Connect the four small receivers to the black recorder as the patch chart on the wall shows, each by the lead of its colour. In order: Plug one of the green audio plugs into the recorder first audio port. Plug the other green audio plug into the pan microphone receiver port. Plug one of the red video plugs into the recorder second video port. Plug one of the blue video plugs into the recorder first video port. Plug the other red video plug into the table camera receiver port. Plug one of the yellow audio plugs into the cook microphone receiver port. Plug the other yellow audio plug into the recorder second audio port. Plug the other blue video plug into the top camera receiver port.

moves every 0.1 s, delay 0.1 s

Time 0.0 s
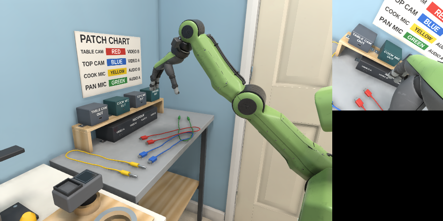C517 R499531429500600500422500563096t515488623i521606624m504606625r487607622e566535400

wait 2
Ri501500500r500489501
Ri502500500m501500500r500458494
Rm502500500r502436467
Rr503448447
Ri501500500r502477457
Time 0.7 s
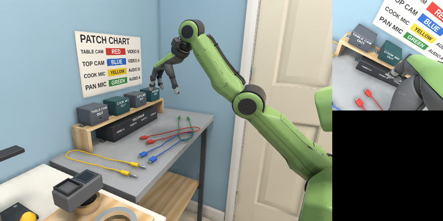C517 R499531429500600500422500563096t515488623i523605624m505606625r488551604e566535400

Rr501496478
Rr500499493
Rt500501500i500499500m500499500r500500495
R497511502497502498500t500509501i500488501m500491500r500501496
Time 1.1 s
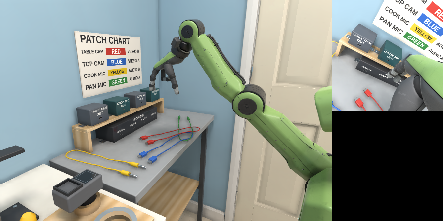C517 R499531429500600500422500563096t515488623i524605624m506606625r490539570e566535400

R492529504493505495500t500511501i500485501m500488500
R488541505490506493500t500515501i500487500m500488500
R488544505490507493500t500513500i500489500m500488500
R490543504490508493500t500513500i500488500m500488500
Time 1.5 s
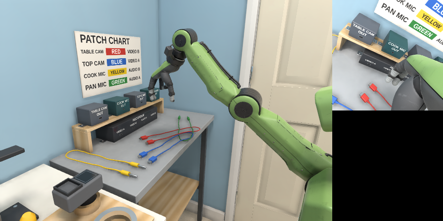C517 R495544430507599489428513568075t515502624i524590625m506593625r490540566e562542402

R492543502491508492500t500514500i500487500m501488500
R493544501491507492500t500513500i500488500m501488500
R494544501491508492500t500511500i500488500m500488500
R495545501491508492500t500509500i500495500m500488500
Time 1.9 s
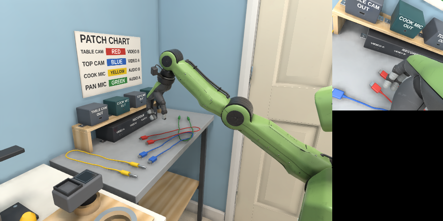C517 R492562430516595474438530573044t515518624i524574625m507578625r490540566e557550405

R497544499492508492500t500502500i500495500m500495500
R497533499494506494500t500502500m500495500
R499514499t500499500i500499500m500499500
Rt501513498i499494499m500493498r500500499
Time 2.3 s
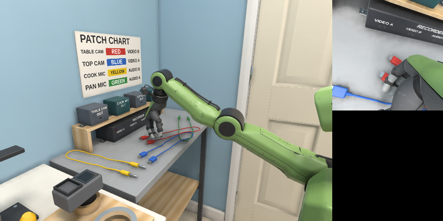C517 R491578430522590462449544574032t515522624i524569625m506570625r490540566e554557407

Rt500503500i500499500m500499500r500499500
R500500500500500499500t501511498i500495499m500495499r500500499
R500499500t499496501i501503501m500502501r500500501
R500496500500500500500
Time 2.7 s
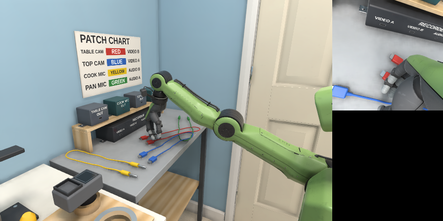C517 R491578430523590462450544575019t516531623i523565625m506565625r490540565e554556407

R500493500e500494500
R500490500t500498500i500501500e500490500
R500486500m500501500e500486500
R500484500e500484500
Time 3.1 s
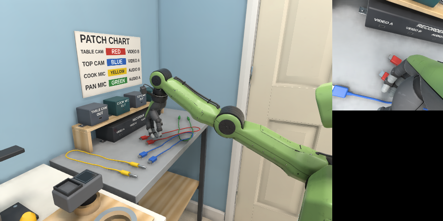C517 R491575430523590462450544575027t515526624i524568626m506567625r490540566e554552407

R500481500e500481500
R500478500e501478500
R500475500e501475499
R500473500e502474499
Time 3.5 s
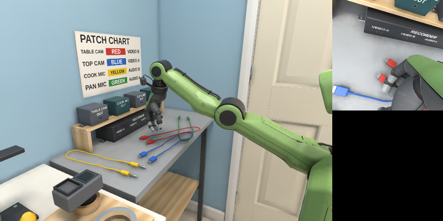C517 R491566430523590462450544575027t515526624i524568626m507568625r490540566e554543407

R500473500e501474499
R499475500e501476499
R499477501e501477500
R499478501e500478500
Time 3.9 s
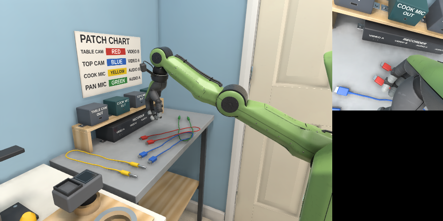C517 R492554430522590463450543575027t515526624i524568626m507568625r490540566e555532406

R499477500e500477500
R499477500e500477499
R499477500e500477500
R499477500e500478500
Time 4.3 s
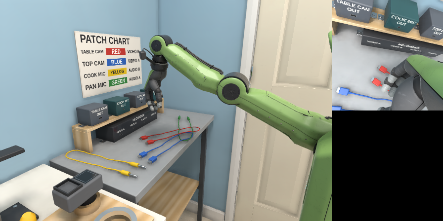C517 R492546430522590463450543575027t515526624i524568626m507568625r490540566e555525406

R499477500e500477500
R499476500e500477500
R499476500e501477500
R499478500e500478500
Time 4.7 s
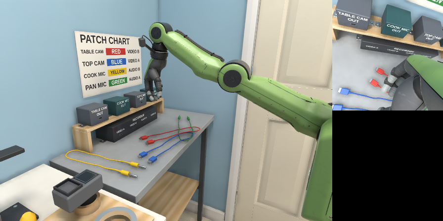C517 R492534430522590463450543575027t515526624i524568626m507568625r490540566e555512406

R499478501e500478500
R499477501e500477500
R499475500e501476500
R499475500e501476499
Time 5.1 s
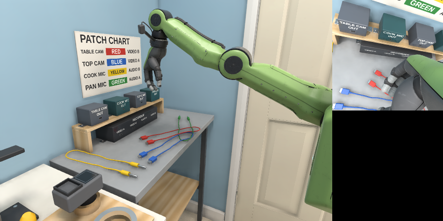C517 R491525430522590463450543575027t515526624i524568626m507568625r490540566e555502406

R499478500e500478500
R499478500e500479500
R499477500e500478500
R499475500e501476500
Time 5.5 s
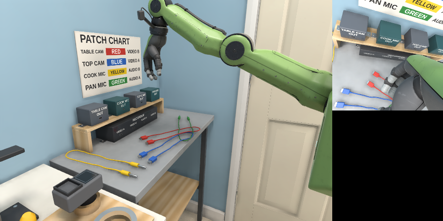C517 R491515430522590463450543575027t515526624i524568626m507568625r490540566e555492406

R499476500e501477500
R499478501e500478500
R499478501e500478500
R499476501e501477500
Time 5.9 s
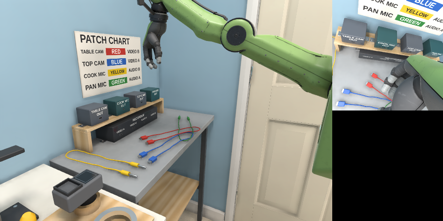C517 R491505430522590463450543575027t515526624i524568626m507568625r490540566e555482406

R500476500e500477500
R499477500e500478500
R499478500e500478500
R499477500e500477499
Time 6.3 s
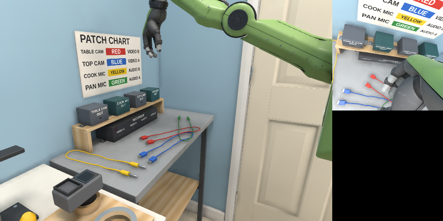C517 R491495430522590463450543575027t515526624i524568626m507568625r490540566e555472406

R499477500e500477500
R499477500e500477500
R499479500e500479500
R499482500e499481501
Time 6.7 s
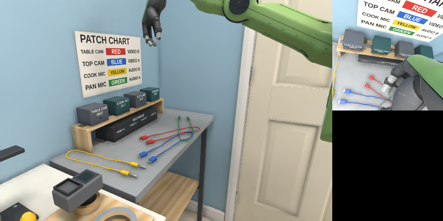C517 R491485430522590463450544575027t515526624i524568626m507568625r490540566e555462406

R500485500e499484501
R500488500e500488500
R500492500e500492500
R500495500
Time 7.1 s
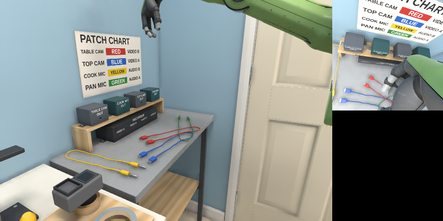C517 R491479430523590462450544574027t515526624i524568626m507568625r490540566e554457407

hold
hold
hold
R500498500
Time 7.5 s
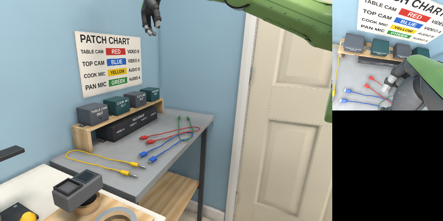C517 R491478430523590462450544575027t515526624i524568626m507568625r490540566e554457407

R500492500e500492500
R500484500e500483500
R500477500e501477500
R500474500e501475499
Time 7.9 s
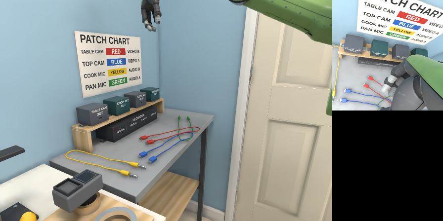C517 R491472430523590462450544575027t515526624i524568626m507568625r490540566e554451407

R500473500e501474499
R500477500e500477500
R499484500e499482501
R499493500
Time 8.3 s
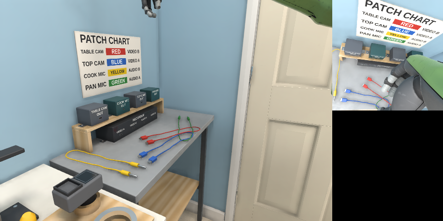C517 R492463430523590462450544575027t515526624i524568626m507568625r490540566e555443407

hold
hold
hold
hold
B500500496
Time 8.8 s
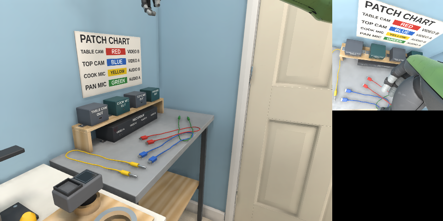C517 R491462430523590462450544574027t515526624i524568626m507568625r490540566e554441407

R500499500 B500500485
B500500467
R502499502 B500500451
B500500441
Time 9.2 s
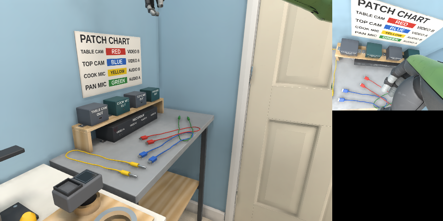C517 R495462435521590461454544577027t515526624i524568626m507568625r490540566e558440409

B500500437
R500500500 B500500438
B500500446
B500500460
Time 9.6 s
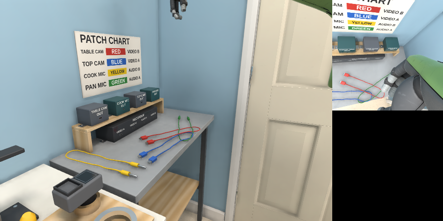C517 R517462456513590458468544584027t515526624i524568626m507568625r490540566e573440418

B500500477
R498500499 B503500492
R497500498 B514500500
B530500502
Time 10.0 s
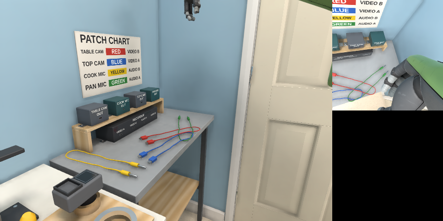C517 R527462463510590457475544586027t515526624i524568626m507568625r490540566e579441423

B544500501
B551500501
B552500501
B547500500
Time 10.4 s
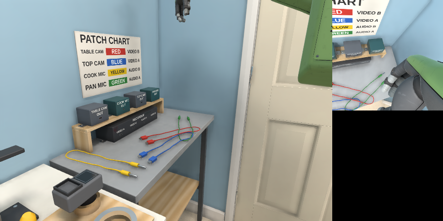C517 R517462477510590457475544586027t515526624i524568626m507568625r490540566e570440436

B535500500
B520500500
B506500503
B500500510
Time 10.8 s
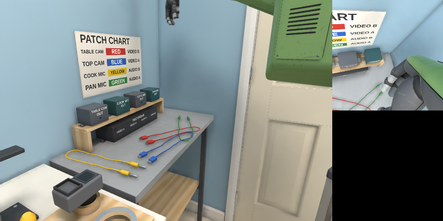C517 R508463491510590457475545586027t515526624i524568626m507568625r490540566e562441449

B499500522
B499500534
R496502501 B500500544
B500500553
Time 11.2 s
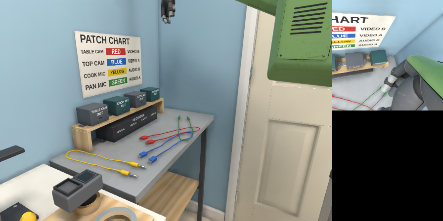C517 R502462484512590458470544585027t515526624i524568626m507568625r490540566e557441447

B500500561
R500499498 B500500568
B500500572
B500500576
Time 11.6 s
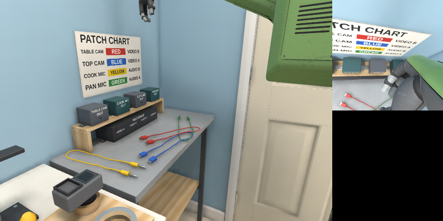C517 R477462462521590461453544577027t515526624i524568626m507568625r490540566e537441435

B500500578
R500499499 B500500578
B500500576
B500500572
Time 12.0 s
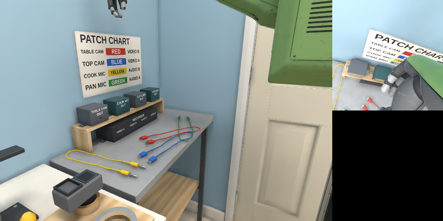C517 R457462431530590467437544564027t515526624i524568626m507568625r490540566e521441419

B500500567
B500500561
B500500553
R501500501 B500500543
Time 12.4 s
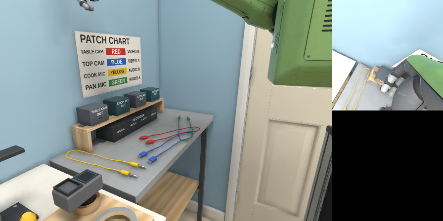C517 R445462403536590474425544550027t515526624i524568626m507568625r490540566e512440404

B500500533
R500500502 B500500522
B500500511
R500499502
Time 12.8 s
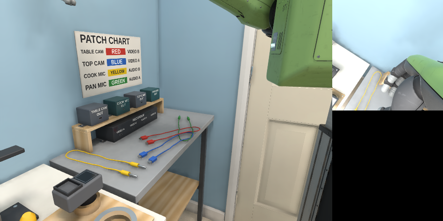C517 R442462390538590477421544543027t515526624i524568626m507568625r490540566e509440399

hold
hold
hold
hold
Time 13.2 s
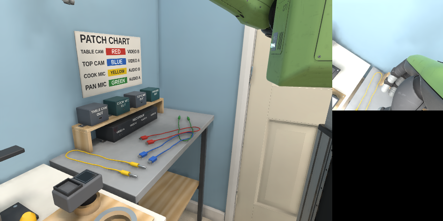C517 R442462390538590477421544543027t515526624i524568626m507568625r490540566e509440398

R488510514497506504500
R478521530493512508500
R477528539492515509500
R482530541493515508500
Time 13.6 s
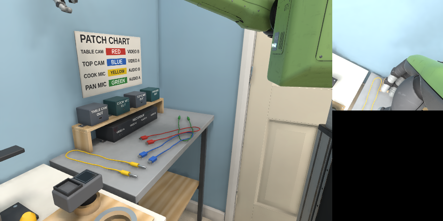C517 R434469399525590465424540551027t515526624i524568626m507568625r490540566e504455406

R489531540495516508500
R494531539496516509500
R499532540497516509500
R503533542497517508500
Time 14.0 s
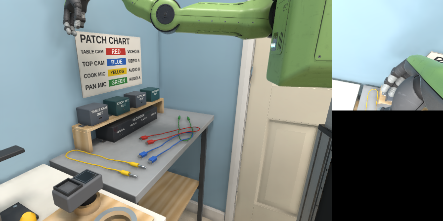C517 R430481414506590456432536564027t515526624i524568626m507568625r490540566e502472414

R509535542498517507500
R514535540499517507500
R519534538500516506500
R523533536501516506500
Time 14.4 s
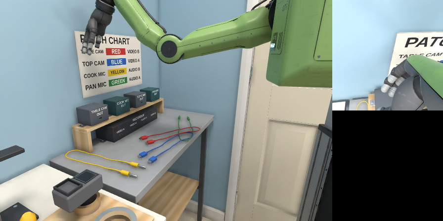C517 R435498434482588456449530580027t515526624i524568626m507568625r490540566e508501425

R528532534501516505500
R531532533501516505500
R535531530502516505500
R538529527503515505500
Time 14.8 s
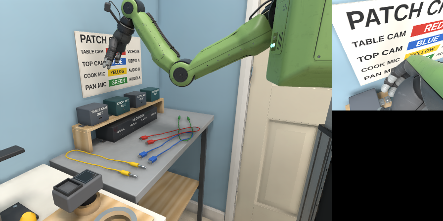C517 R448512449465586464468524591027t515526624i524568626m507568625r490540566e521520434

R540528526503516504500
R540528525502516503500
R540527525502517502500
R539527525501518501500
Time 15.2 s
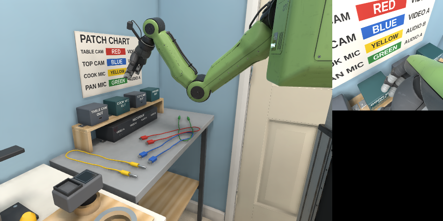C517 R462523459453585476487520597027t515526624i524568626m507568625r490540566e534532440

R535526526500518500500
R530525527500518499500
R525523529499518498500
R520522530498519498500
